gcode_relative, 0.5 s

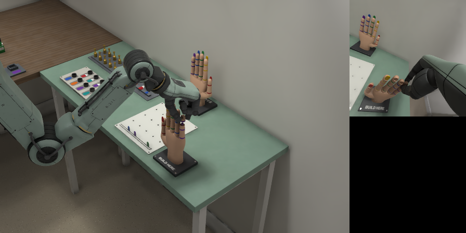R 644 -42 207, 7 0 -100, 100 -4 7, 2, tips 20 41 149, 21 72 151, 8 53 81, -13 50 72. Base. Camera 159 -1067 1066, 32 73 -60, 91 -41 0

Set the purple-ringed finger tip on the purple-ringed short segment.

G91 G1 X-2.1 Y-0.8 Z-9.4 A-0.1 B-1.9 C1.5 S0.0
